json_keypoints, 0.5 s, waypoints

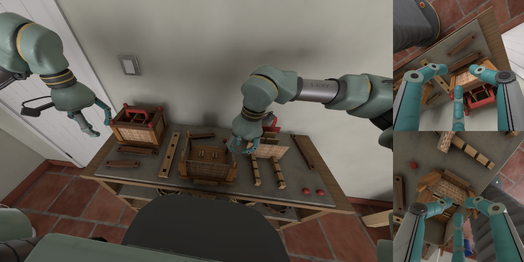R 417 -105 181, 0 0 -100, -100 -1 0, 26, tips 0 -21 147, 18 11 147, -18 10 147. L 373 382 265, 0 -1 -100, 1 100 -1, 44, tips 0 30 146, 26 -15 146, -26 -15 147. Base. Camera 106 12 568, 69 9 -72, 13 -99 0
{"right": {"points": [417.5, -104.8, 301.1, 440.4, -104.4, 181.1, 394.2, -104.7, 181.2], "thumb": [0.0, -21.5, 146.9], "index": [18.2, 10.6, 146.7], "middle": [-18.0, 10.4, 146.7]}, "left": {"points": [373.4, 383.4, 384.9, 373.4, 414.2, 264.6, 373.1, 350.5, 265.2], "thumb": [0.0, 29.8, 146.4], "index": [25.8, -15.0, 146.3], "middle": [-26.0, -14.8, 146.6]}, "base": [0.0, 0.0, 0.000]}

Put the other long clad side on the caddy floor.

{"right": {"points": [491.0, -243.5, 276.2, 513.7, -243.2, 156.2, 467.5, -243.6, 156.3], "thumb": [0.0, -21.0, 146.1], "index": [17.9, 10.4, 146.0], "middle": [-18.5, 10.6, 147.0]}, "left": {"points": [373.1, 383.9, 384.7, 373.1, 414.7, 264.5, 372.8, 351.2, 265.0], "thumb": [0.0, 29.2, 146.6], "index": [25.5, -14.9, 146.3], "middle": [-26.3, -14.9, 146.5]}, "base": [0.1, 0.0, 0.000]}
